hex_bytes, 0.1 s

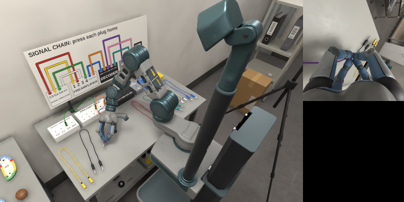R -210 904 618, -15 75 -64, -73 -52 -44, 7, tips 0 -17 155, 8 0 152, 0 9 152, -17 0 155. Base. Camera 965, 4 70 72, 100 -6 0

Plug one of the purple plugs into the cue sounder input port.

85B8BE6F383675E6A0FFF8007CB8278418008348008418347BF800841800800800
